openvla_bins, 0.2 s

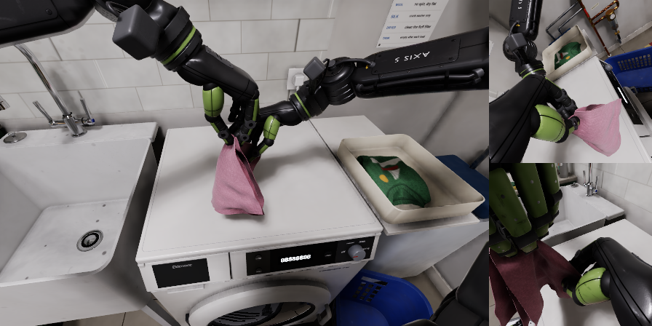R 7 -12 443, -38 92 12, -81 -39 43, 0, tips 16 43 122, 21 58 125, 5 59 124, -12 55 122, -27 57 109. L -18 -41 347, 0 74 67, -97 17 -18, 0, tips 15 -41 123, 22 -55 125, 4 -56 124, -12 -51 122, -28 -53 109. Base. Head -18 42. Camera 1318, 0 -74 -67

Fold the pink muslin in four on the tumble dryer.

125 124 132 135 125 121 0 128 128 128 128 128 128 128 128 128 128 128 128 128 128 128 126 129 130 128 128 128 0 128 128 128 128 128 128 128 128 128 128 128 128 128 128 128 128 128 128 128 128
